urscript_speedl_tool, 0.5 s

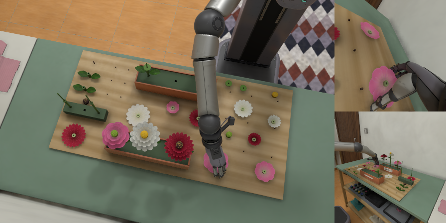R 161 1060 175, 0 100 0, 31 0 -95, 81, tips 12 -12 103, 18 90 104, 4 91 104, -11 82 102. Base. Camera 1859, -1 95 32, 100 1 0

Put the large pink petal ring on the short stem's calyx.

speedl(in_tool([0.000, 0.001, -0.003, -0.01, 0.00, 0.00]), a=5)
rq_move(29)
set_thumb([0.000, 0.014, 0.003])
set_index([0.000, -0.003, 0.001])
set_middle([0.000, 0.007, -0.002])
set_ring([0.000, 0.010, 0.000])
set_base([0.000, 0.000, 0.000])
